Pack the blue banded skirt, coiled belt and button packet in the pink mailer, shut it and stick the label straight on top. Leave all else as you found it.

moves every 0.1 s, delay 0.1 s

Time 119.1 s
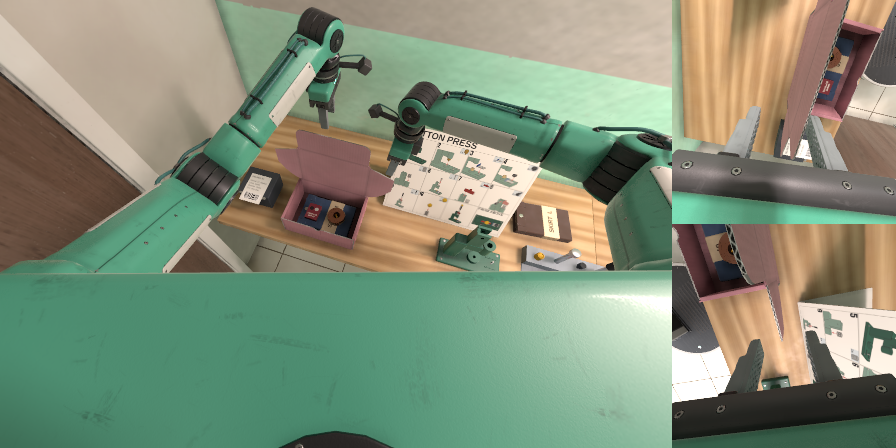C565 R538663373490599503533501594045e615591315 L495640395501600500471500404050e441608322

L503498504
R499501498
hold
R499499499
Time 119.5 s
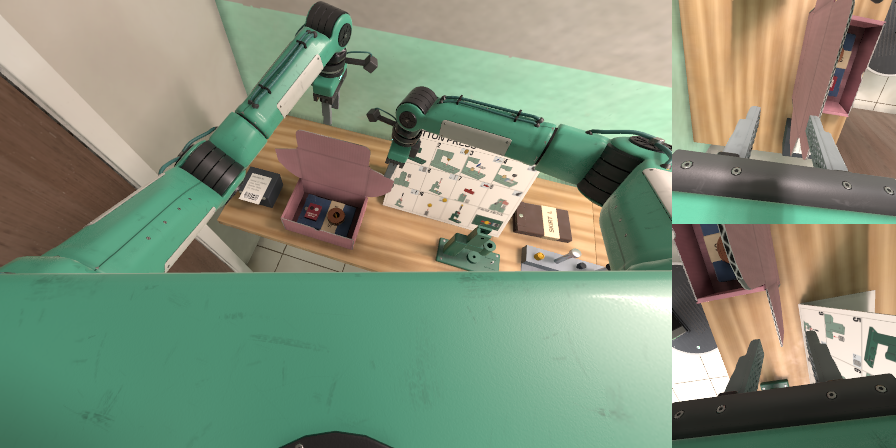C565 R538665373490599503533501594045e615592315 L496640397500600499467499405050e442606323

hold
hold
hold
R499498499 L499498498
L499498497
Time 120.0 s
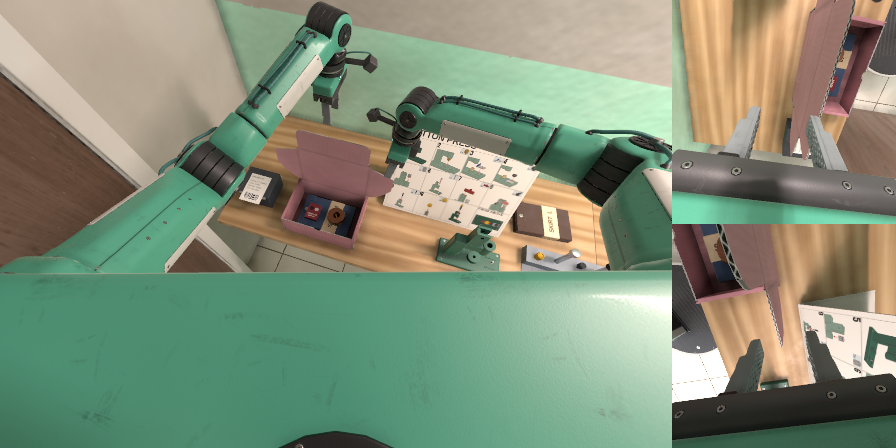C565 R538665373490599503533501594045e615592315 L496640397500600500468500405050e442606323

hold
hold
L499499499
R498500499 L499503499
R496503498500501500500 L499509498
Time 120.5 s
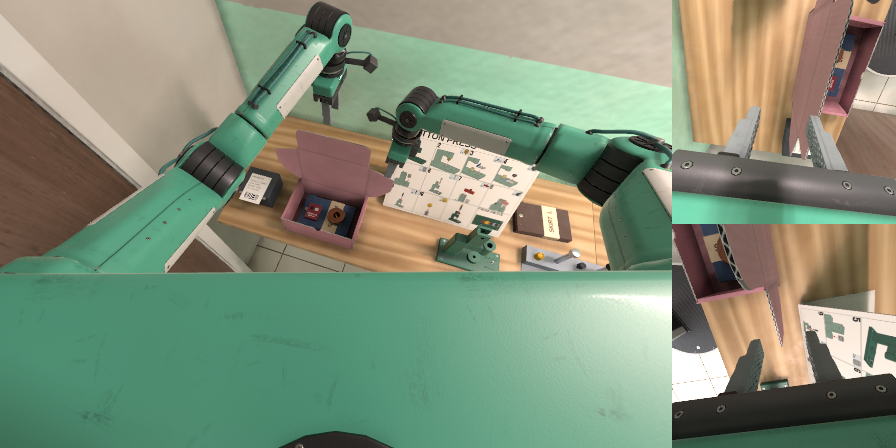C565 R538665374490599503533501594045e615592315 L496640396500600500468500405050e442606323

R494508496 L498514497
R494511496501501499500 L497517497501499500500
R494514497 L498518498
R495516499 L498517497
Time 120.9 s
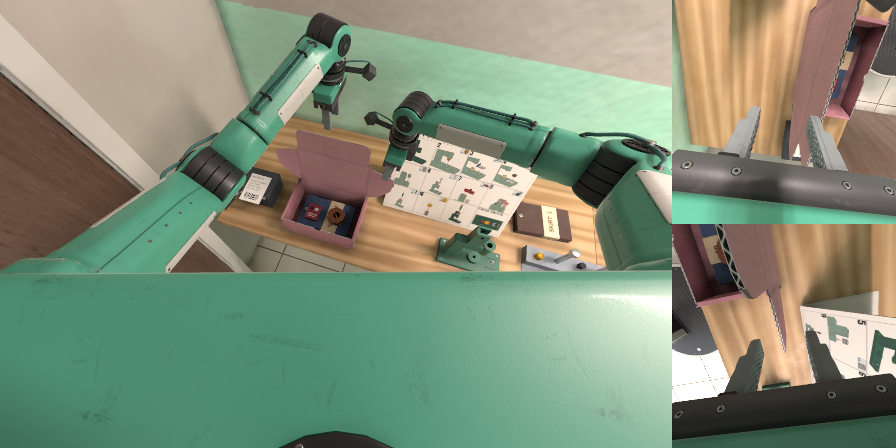C565 R536669373491600503534500594045e613595315 L496646396500600500468500405050e442609321

R497517499 L498514497
R499514499 L498512497
R499510499 L499508498
R499504499 L499503498
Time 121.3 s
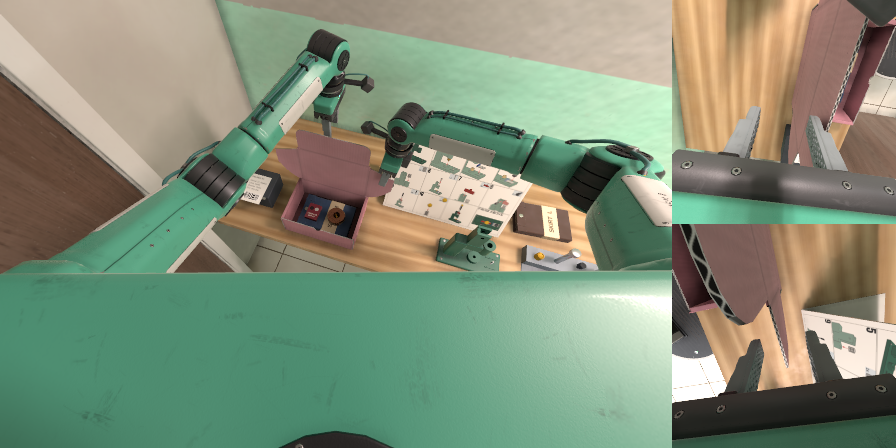C565 R536676373491600503535500594045e611598314 L496653395500600500468500405050e442611320

hold
hold
hold
hold
R499499499500500500494
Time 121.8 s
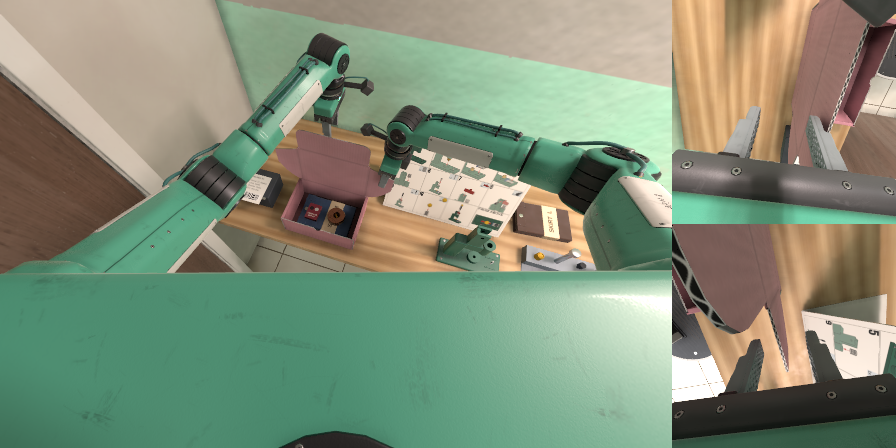C565 R535677373491600504534500594045e610598315 L496653395500600500468500405050e442611320

hold
hold
R499499499500500500494
hold
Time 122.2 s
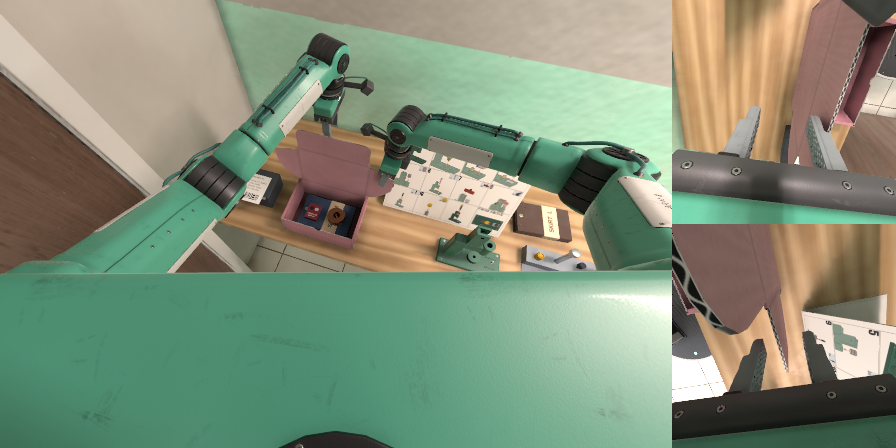C565 R535677373491600503535500594033e610598315 L496653395500600500468500405050e442611320

R499499498500500500494
hold
R499499499500500500494
hold
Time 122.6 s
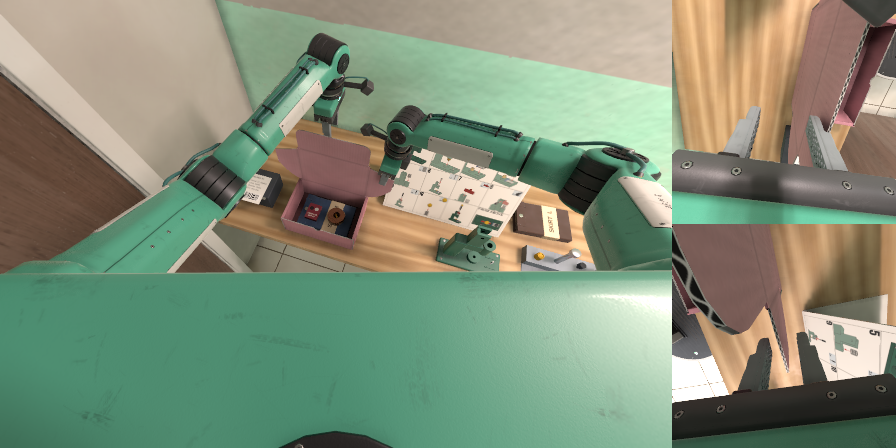C565 R535677373491600503535500594021e610598315 L496653395500600500468500405050e442611320

R499498499500500500494
hold
R500499499500500500495
hold
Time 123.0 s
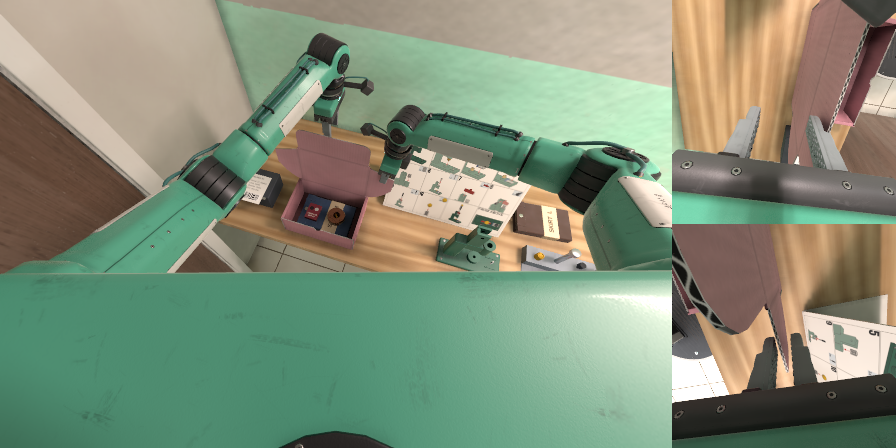C565 R535677373491600503534500594010e610598315 L496653395500600500468500405050e442611320

R499499499501500500497
hold
R499499498500500500497
hold
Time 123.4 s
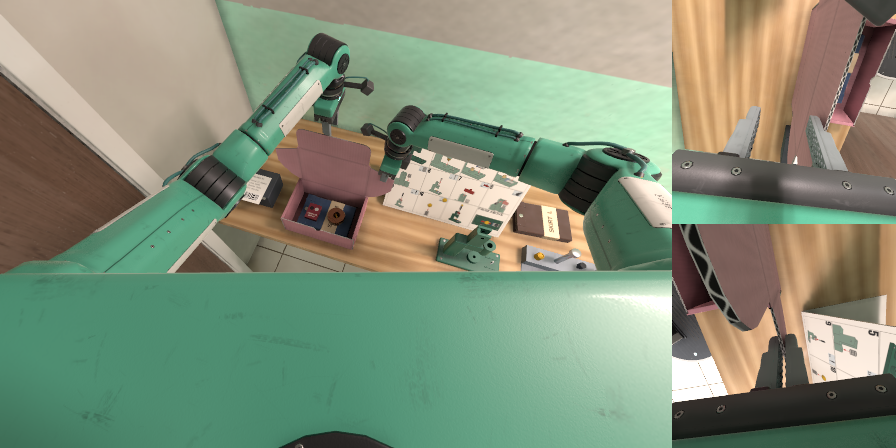C565 R535677373490599504534500594002e611598314 L496653395500600500468500405050e442611320

hold
L498500495
L495502488
R500499499500500499504 L492505481
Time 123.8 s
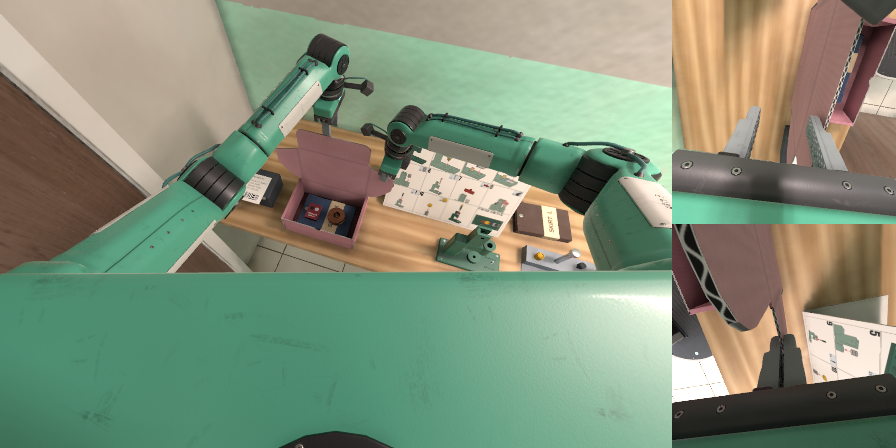C565 R535677373490599503534500594002e610598314 L495654392500600501468501405049e440613318

L489509476
R500499500 L486515476
L482522481499500501500
R501499500499501500504 L482527488
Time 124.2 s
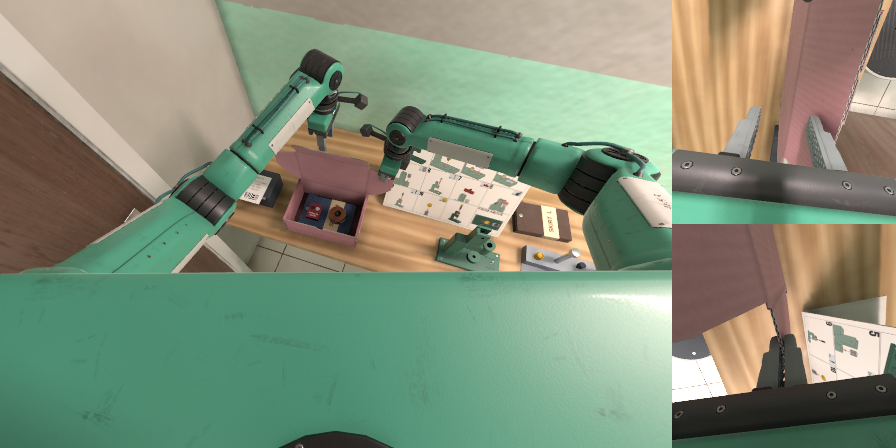C565 R535677373491599504534499594003e610598315 L491658385501600500469501405049e434620313

L482530496
R500499500499501500500 L483531501
R500499499 L483531503
L482529505
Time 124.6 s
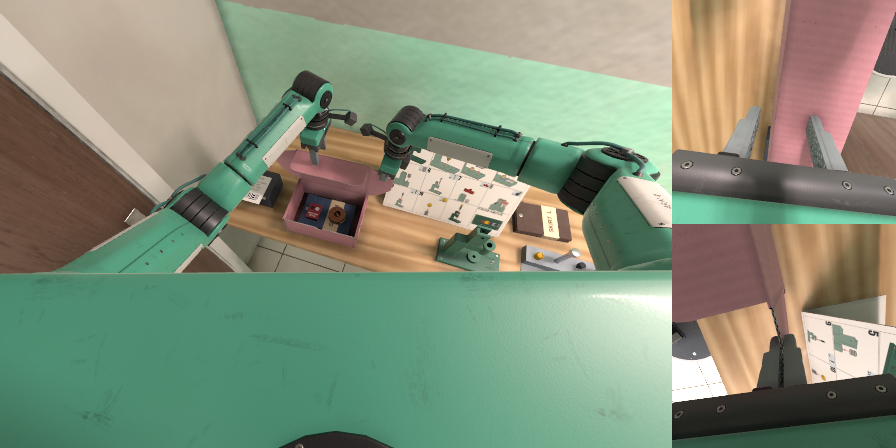C565 R535677373491599504534499594002e610598315 L485670385500600499469499405050e430623310

L479528506
L477527506
L476525506501500500500
R499499498500504500500e499498502 L480518506501496500500
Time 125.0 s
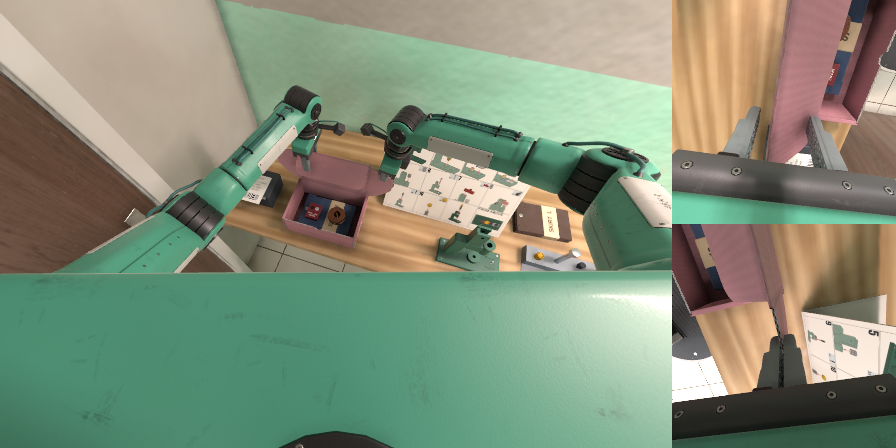C565 R535677373491599504535500594002e611598315 L477681387500600499469499405050e428624308

R498499495500509500500 L487509504501490500500
R497499494500514500500 L493503501501485500500
R496499493500517500500 L495500499501483500500
R495499493500518500500 L495499499501481500500
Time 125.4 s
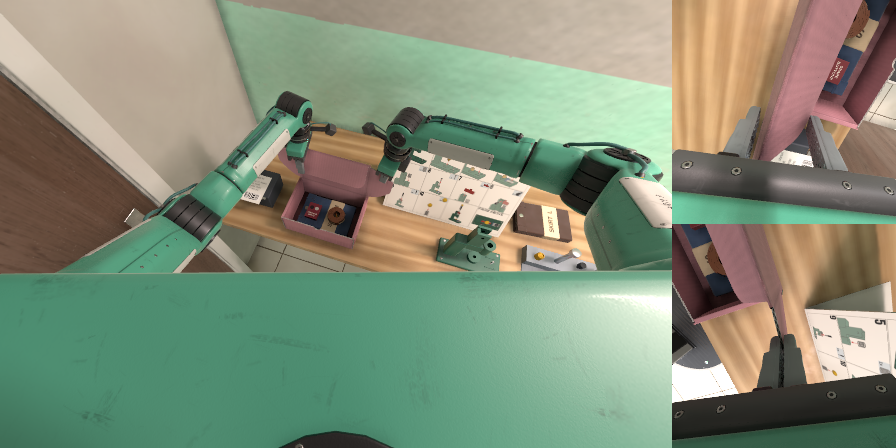C565 R535676371491600505551500586002e611599314 L473683388500600500487500401050e427626307

R494499493500518500500 L495500498500481500500
R494499494500518500500 L495500498500480500500
R495499494500518500500 L495500498500480500500
R495499493500518500500 L494500498500480500500
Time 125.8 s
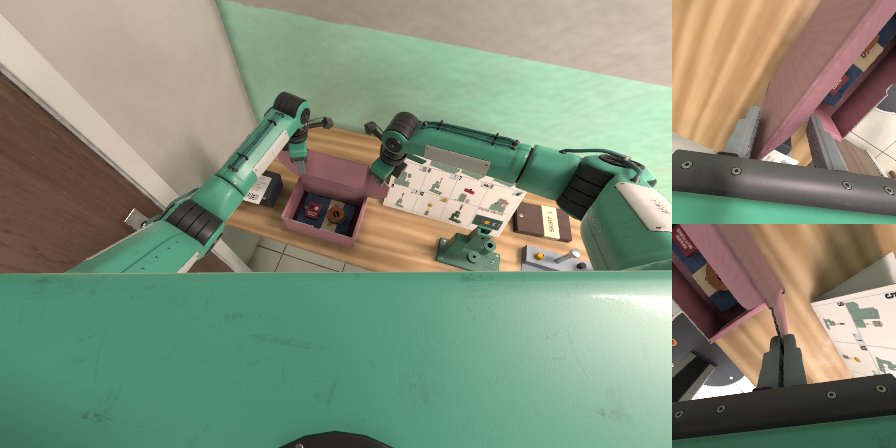C565 R532676369493599507571500570002e611601313 L472683388500600500516500401050e428627305

R495499494500519499500 L494499497500480500500
R495499494500519499500 L494499496500480500500
R494499495500519500500e494504501 L495499496500480500500
R494499496500519500500 L495499496500480500500
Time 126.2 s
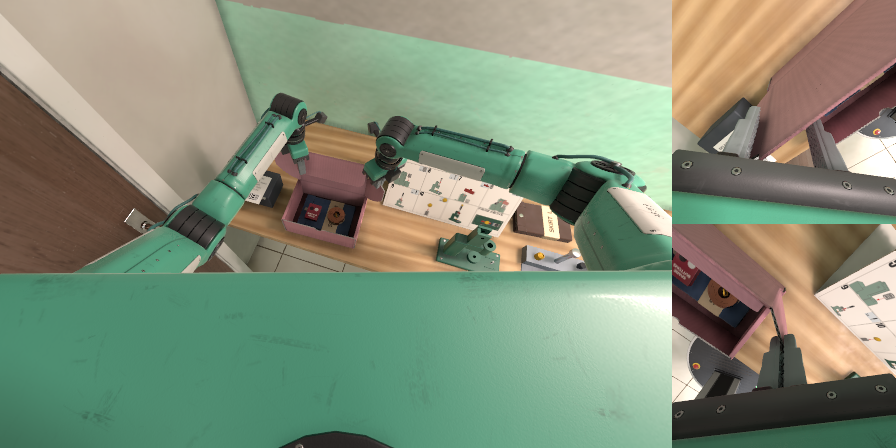C565 R530677367495599509589500546002e609604312 L470683387500600500547500411050e429629303

R494499497500519500500 L495499496500480500500
R494499497500519500500 L495499496500480500500
R494499497500519500500 L496499495500480500500
R494498497500519500500 L496499495500480500500
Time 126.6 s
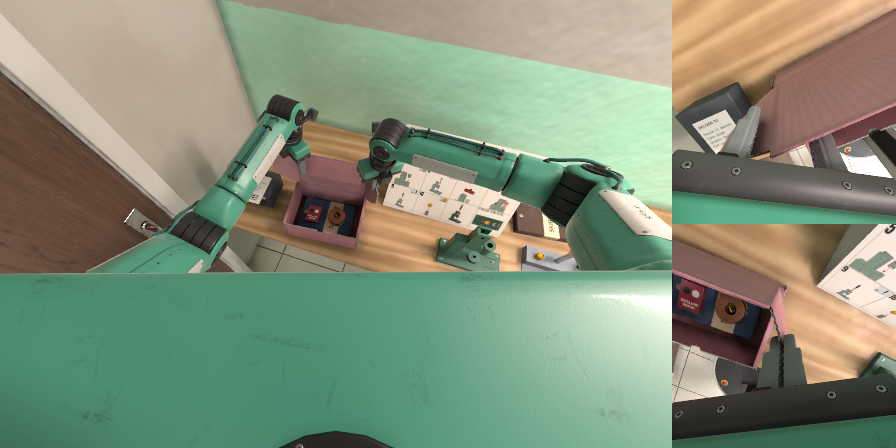C565 R527677366498599510598500521002e606606312 L468683386500600500570500428050e430632300

R494498497500519499500 L497499495500480500500e509504495
R494499498500518499500 L497499495500480500500e510504495
R494499499500518500500 L497499495500480500500
R494499499500518500500 L497499494500480500500
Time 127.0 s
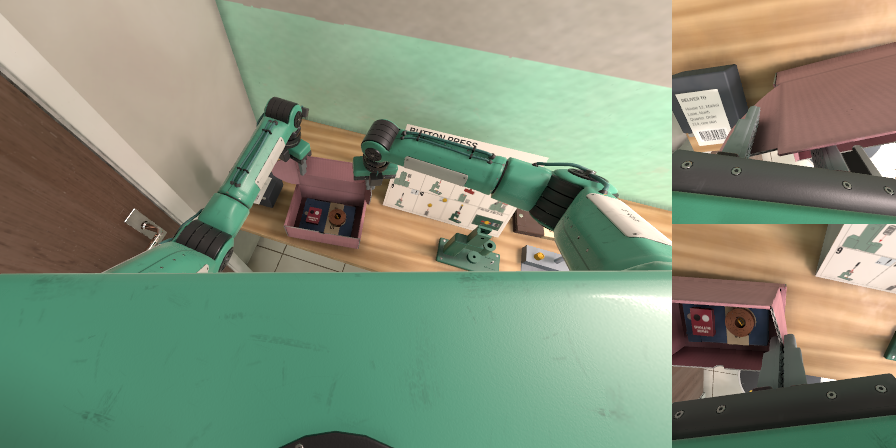C565 R524677366500600510600500495002e602609312 L468683384500600500587500451051e433634297

R494499499500518500500 L496499495500481500500
R495498499500514499500 L497496495500485500500
R497498500500509499500 L497490494500490501500
Re497499503 L498488494
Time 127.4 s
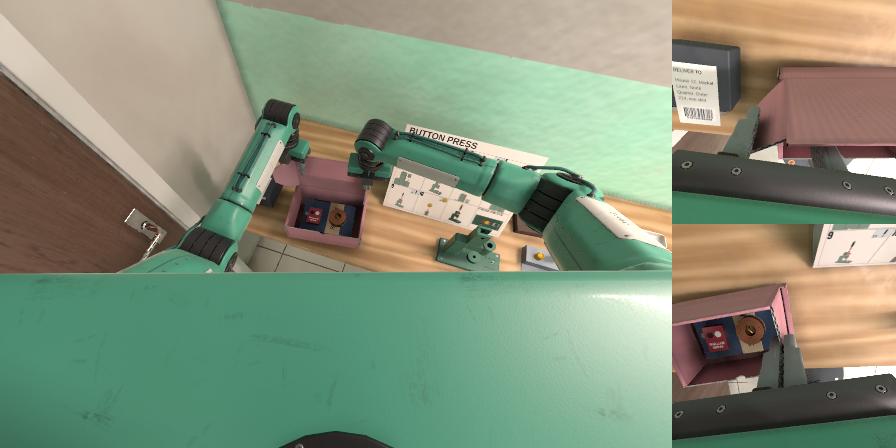C565 R522677366502600509598500478002e599612312 L466682382500600500594500467050e434636295

L499492496500498500500
hold
L501498499
R499499499500501500500
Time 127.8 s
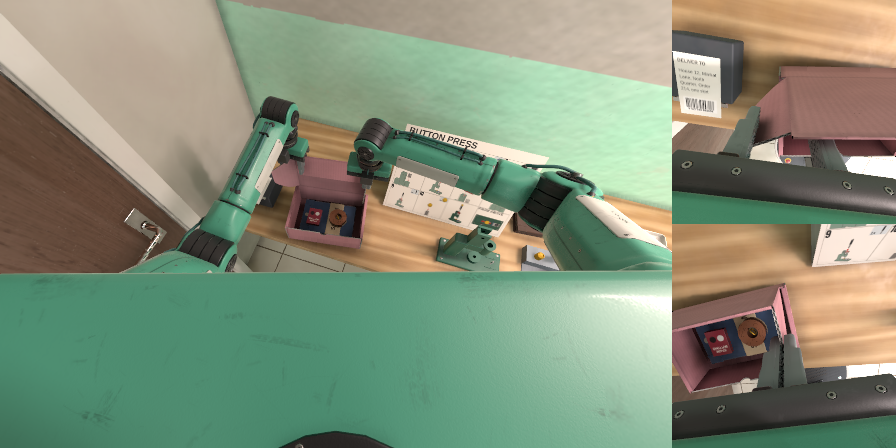C565 R522676366502600509597500478002e600611312 L466680382500600500595500468050e434636295

hold
hold
hold
L501498498500497500494
L501498497500495500500
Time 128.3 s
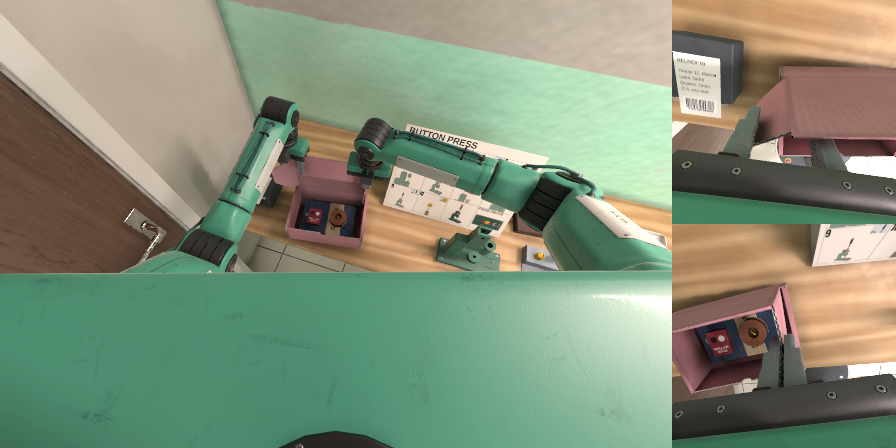C565 R522676366502600509597500477002e600611312 L466680382500600500595500470047e434636295

R498499499500501499500 L502498496500491500494
L502499496500488499494
R498499500501501500500 L502499496501487499494
R498499500501501500500 L502500495501487500494
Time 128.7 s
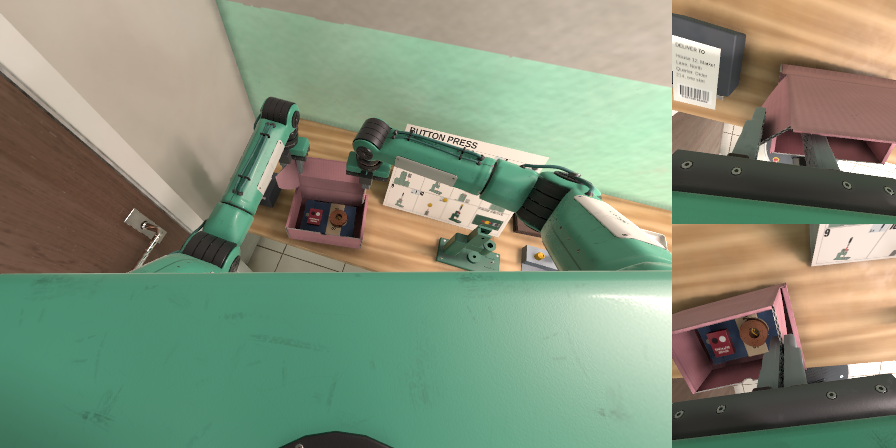C565 R522677366503599510597500475002e599611312 L467680380500600500599500486033e436637293

R497498500500501500500 L502500496500490500494
R498498499500501500500 L502500497500493500494
L501500498500496500494
L501500498500498500494
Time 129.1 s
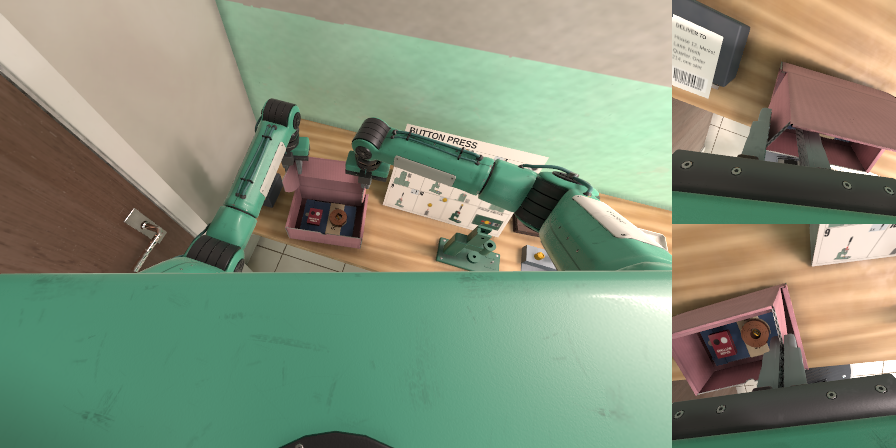C565 R521677367503599510596500473002e598611313 L467680380500600500600500495025e438638292

L500500498500499500494
L500499499500500500494
L500499499500500499494
L501499499500500499494
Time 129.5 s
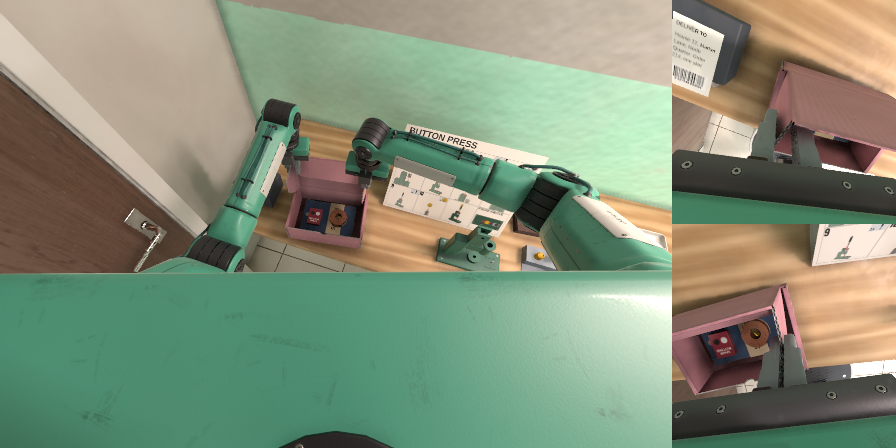C565 R521677366503600509596500473002e598611313 L467680380500600500600500495010e438638292

L501500498500500500496
L501500498500500500497
hold
L500500499501500500497
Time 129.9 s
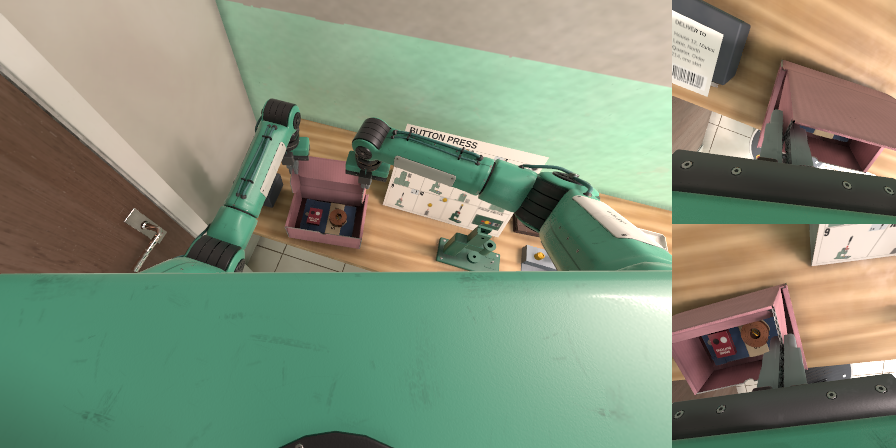C565 R521677367503600510596500473002e598611313 L467680380500600500600500495005e438638292

hold
hold
R499500496503501499500 L499500497503500499500
R498502493506501499500 L498501493506501499500
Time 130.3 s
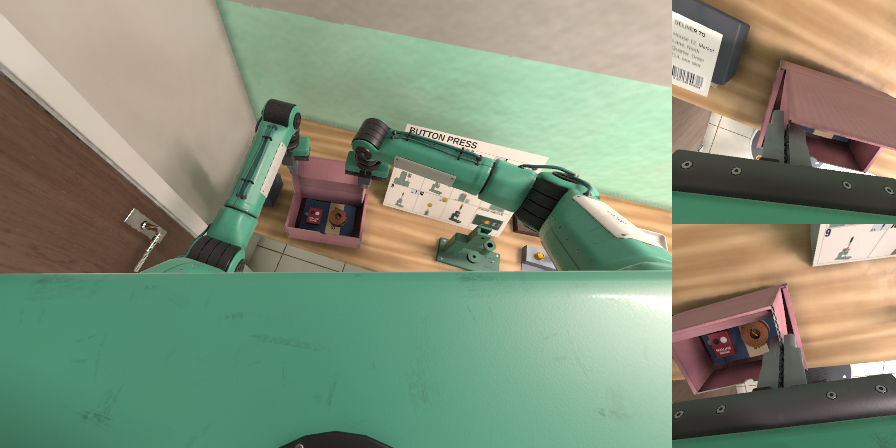C565 R521677366503599511596500473002e598612312 L467680379500600501600500495002e438639291

R497504489510501498500 L497503489510502498504
R496506486513502497500 L496504486513502498500
R496508484515501497500 L496506483516501497500
R496510483517500497500 L496508482517501497500
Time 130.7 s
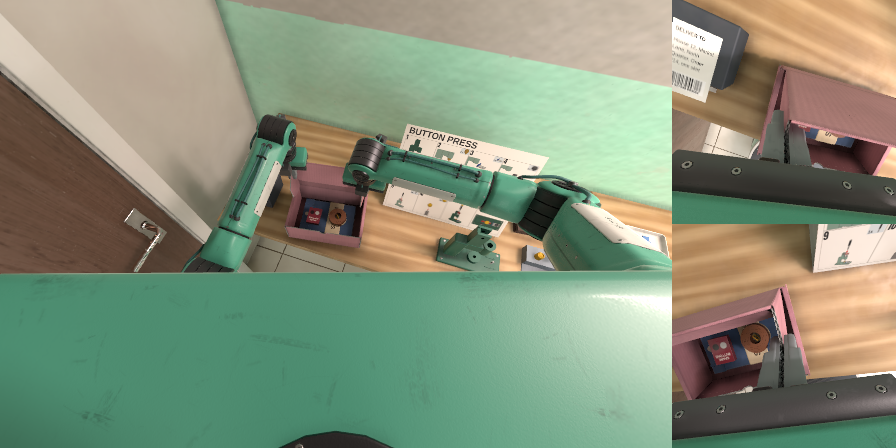C565 R520679361507595529596502472002e600615308 L466682374503598520600498492003e433646278

R497511482517499496500e501510490 L496510482518501497500
R497512483518499496500e499510490 L496511483518501497500
R498514485518498495500 L496513484518502497500
R499515486517497495500 L496514485518503498500
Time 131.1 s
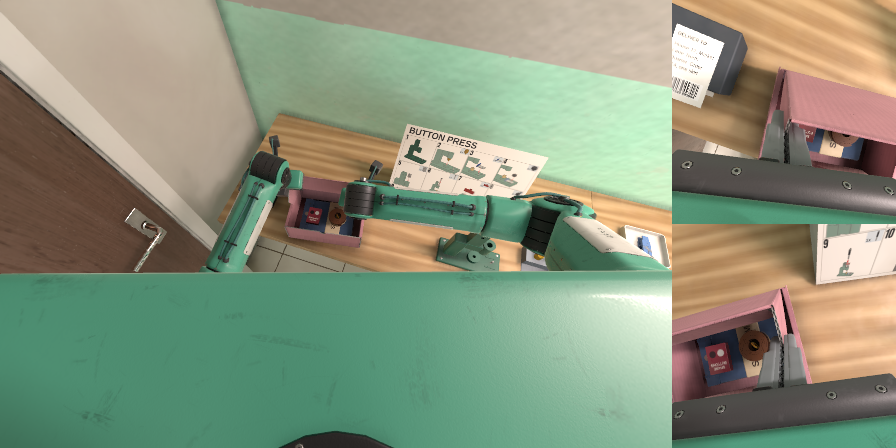C565 R519685355511584554597504474002e601621304 L465686368508589545599497489003e426651258

R499516487517496494500 L496515486518504498500
R499516488517497494500 L496516487518504499500
R499517488517498494500 L496517487518503499500
R499517490517498495500e488513491 L497517488518502498500
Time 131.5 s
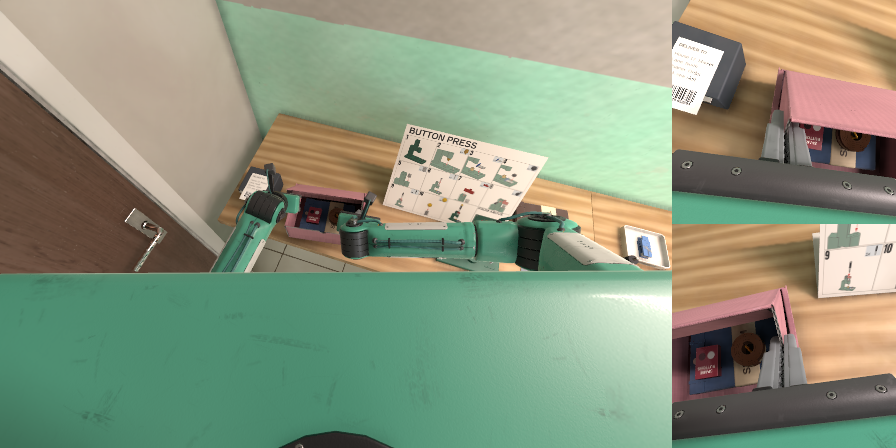C565 R519693350514566574598501480002e598627298 L463693363512573567599500483003e421653240

R499517492516498495500e486512493 L497517490517501498500
R499516494515499496500e485513492 L498517492515501497500
R499512495512500497500 L499514493511501498500
R499507496508500498500 L499510495507500498500
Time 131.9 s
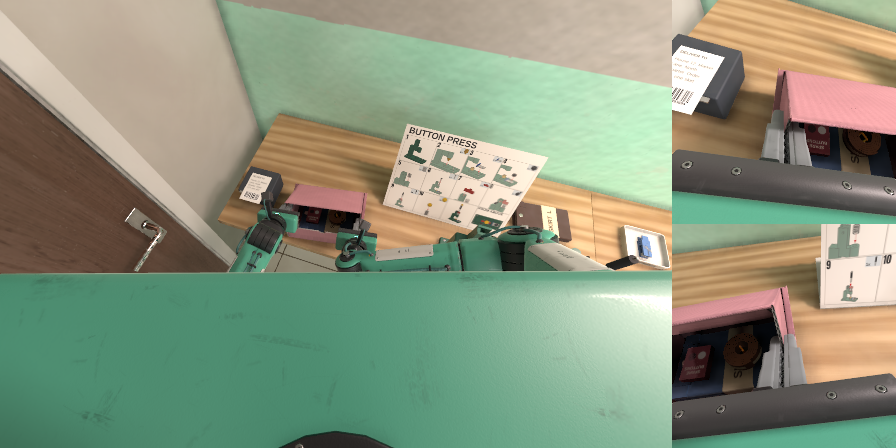C565 R518699348516547587598500482002e592632295 L463698360515555582598501482003e423653229

R500503498504500499500 L500506497503500499500
hold
hold
hold
R500498500500501500520
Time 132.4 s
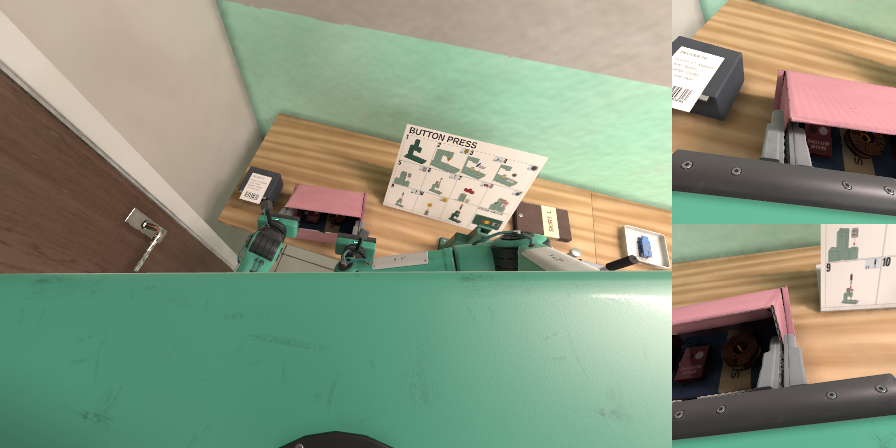C565 R518701347516544588598499482002e591633294 L463699360515552584598500482003e425653227

hold
R500499499
hold
R499497495
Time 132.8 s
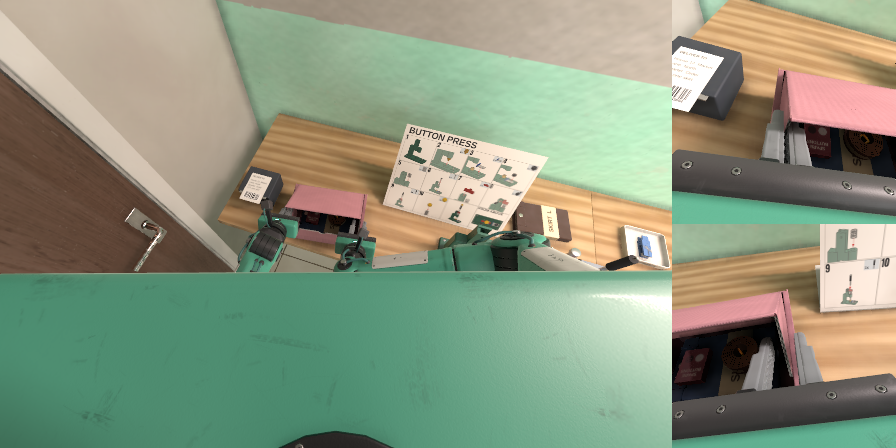C565 R518700347517544588598499481022e591633294 L463700360515552584598500482003e425653227

R498493488
R497488481
R496485477499499501500e505500497
R495480474498499502500e507498499
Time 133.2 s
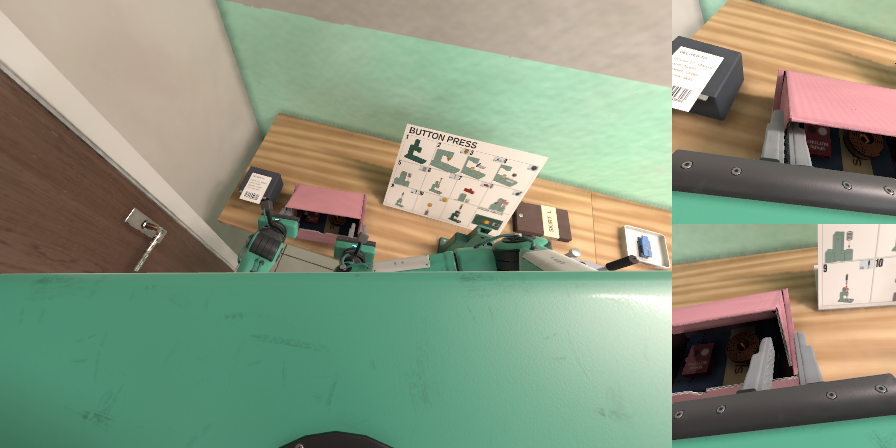C565 R517696341516545588598500482022e593634292 L463700360515552584598500482003e425653227

R494474472496500503500e509498498
R493469478492500504500e511495500
R491466492488499506500e513490507
R490467507486498508500e512486513
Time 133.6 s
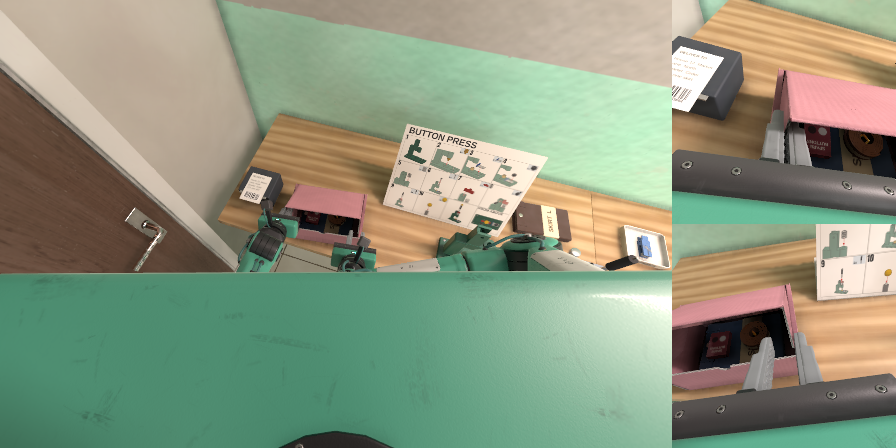C565 R514682333511558581598505483022e597631293 L463700360515552584598500482003e425653228

R487472517485498509500e509484516
R483480525484498509500e502485518
R477489530484498509500e495488519
R473497533484498510500e488490519
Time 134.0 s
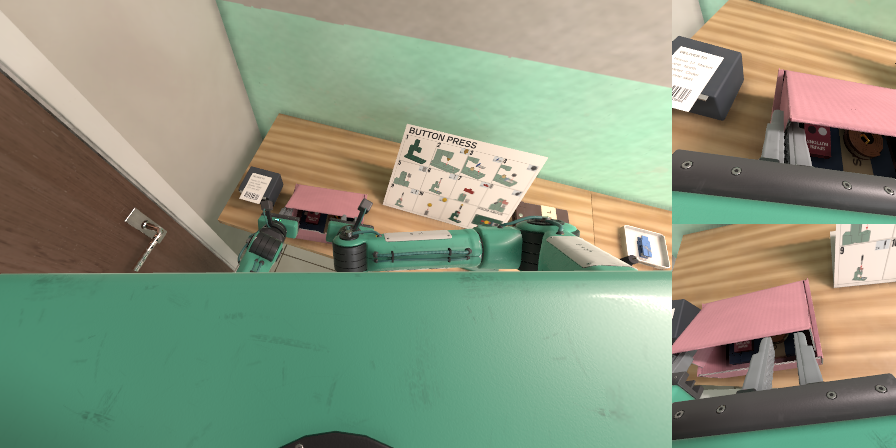C565 R505675344499576565598515484022e598625300 L463699360515552584598500482003e425653227

R471501535485498510500e484490519
R471504533487498508500
R472508529489498506500
R474512523492499505500
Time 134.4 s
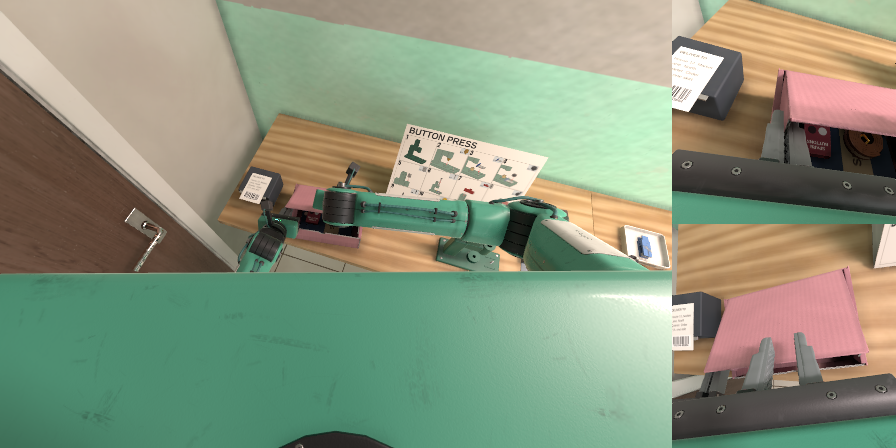C565 R493678358489586550596522483022e590623307 L463700360515552584598500482003e425653227

R478514517495500503500
R485515508498500502500
R492513499
R498510494e498502499
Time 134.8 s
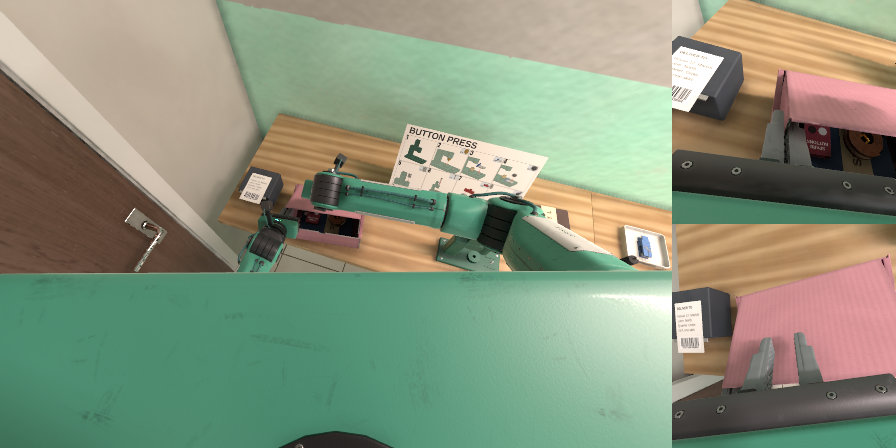C565 R488684361487587547595524482022e583625308 L463700359515552584598500482003e425653227

R500504495500499500500e500499501
hold
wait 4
R501500499
hold
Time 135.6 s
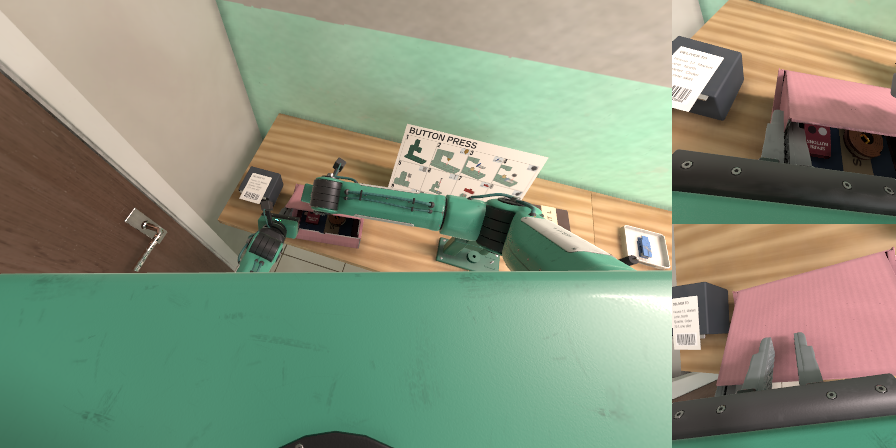C565 R488685360487587547595524482022e583624308 L463700360515552584598500482003e425653227

hold
hold
L499501499499500500540
L499501499499500500540
L500500500499500500540
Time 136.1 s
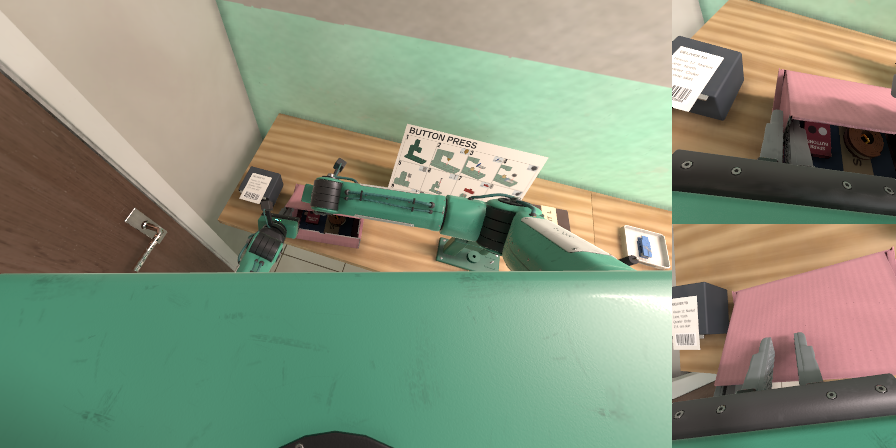C565 R488685360487587547595524482022e583624308 L463700359515552584598500482026e425653227

L500499500499500500540
L500499500500500500525
hold
hold
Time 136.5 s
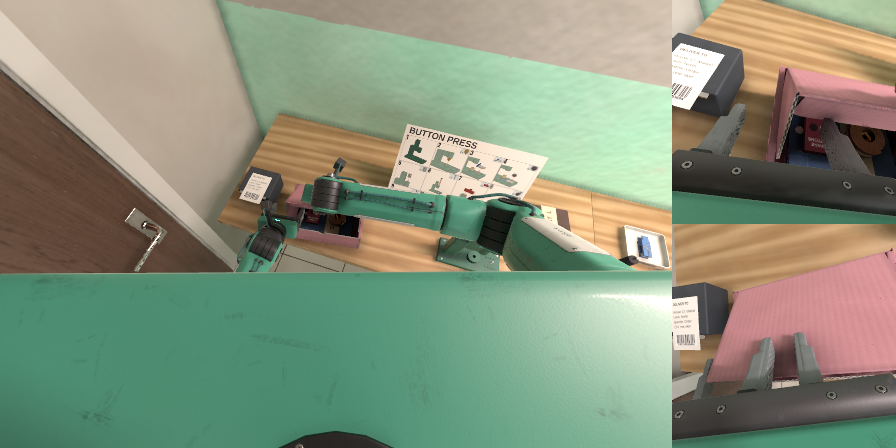C565 R488685360487587547596524483022e583624308 L463700359515553583598500482080e424652227

hold
R500502497 L500498496
R500507495 L499498490
R499512492 L498500486
R499514491 L498503486
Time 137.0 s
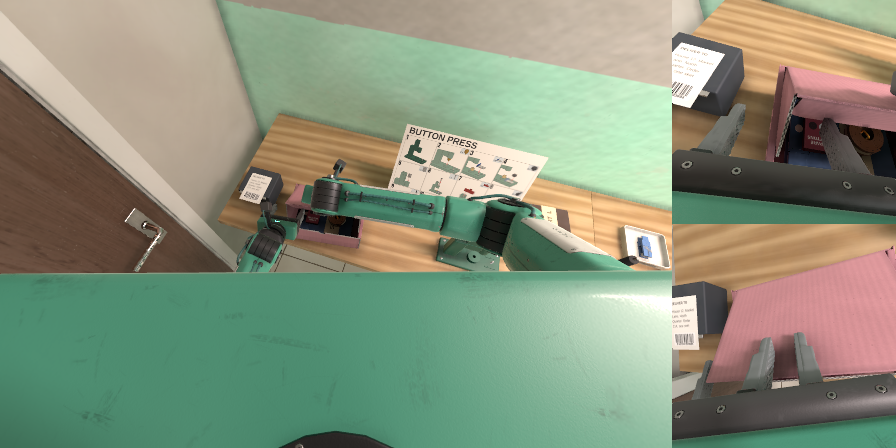C565 R488688358487587547596524482022e583626306 L462700356515553583598500482080e424652224

R499513491 L498505488500499500500
R498512492 L498505491
R499512493 L499504491
R499511494 L498501488
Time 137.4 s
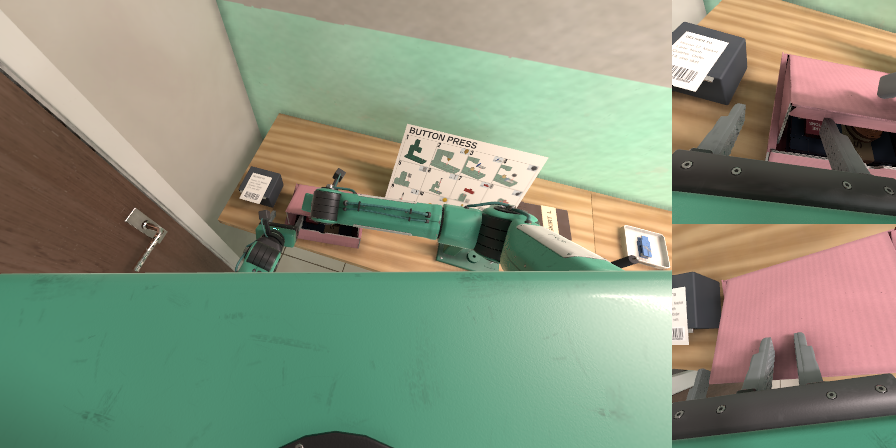C565 R487692356487587547595524482022e582628304 L461702352515553583598500482080e425651220

R499508495 L498496483
R499505496 L497492479
L496489476
R500501498 L495486472
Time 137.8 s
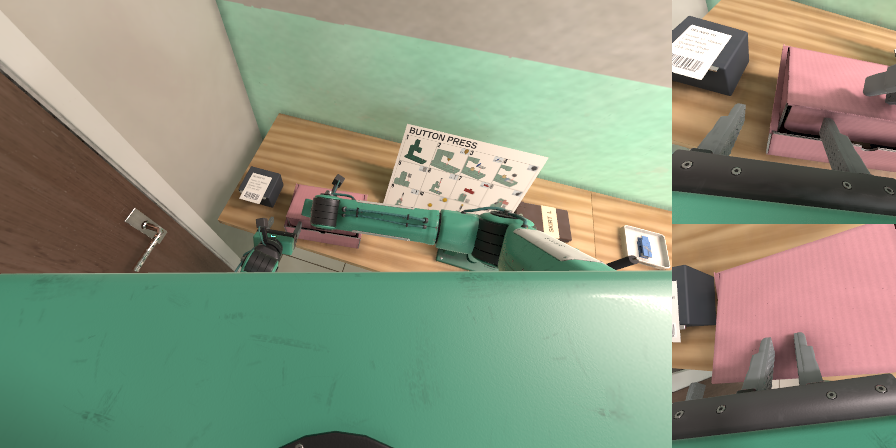C565 R487696355487587547596524482022e581629303 L460701345515553583598500482080e424649212

L495485472
L496488476
L498492484
hold
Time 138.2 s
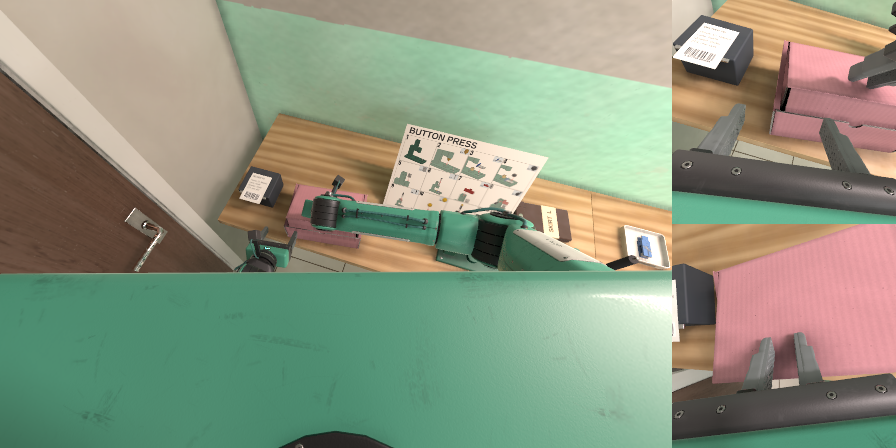C565 R487696355487587547596524482022e581629303 L458695335515553583598500483080e422646202

hold
hold
L500499499
R500500499
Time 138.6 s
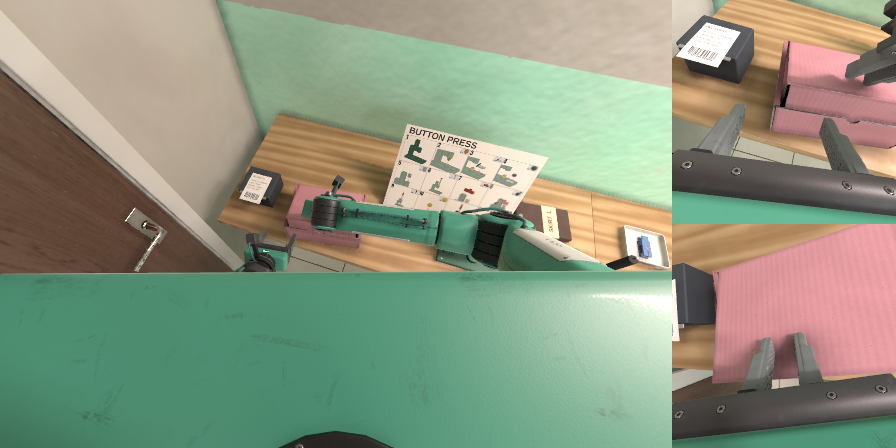C565 R487696355487587547595524482022e581629303 L458695334515553583598500483080e422646202

R499506498e497500501
R497513496e495502499
R497516496
R498515496
R499515497
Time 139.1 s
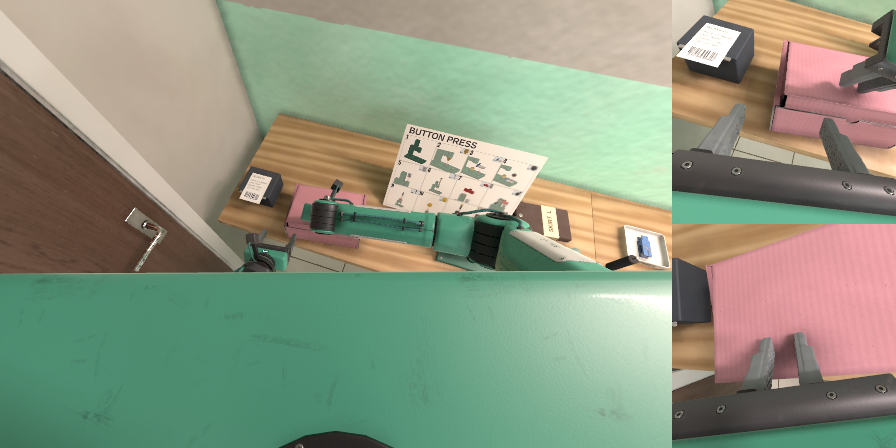C565 R486701354487587547596524482022e579631302 L458695334515553583598500483080e421646202

R499514497
R499513497
R499511497
hold
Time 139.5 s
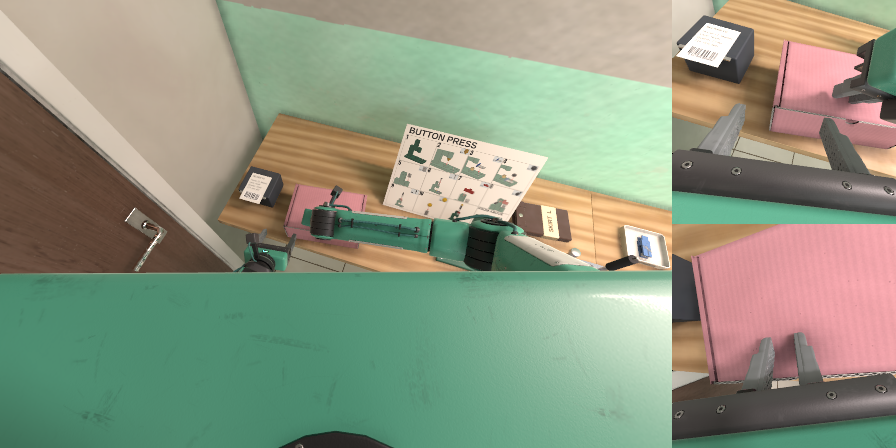C565 R486707353487587547596524482022e578633300 L458695334515553583598500483080e421646202

R500504498
hold
hold
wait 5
R500498498 L498500501499499497494
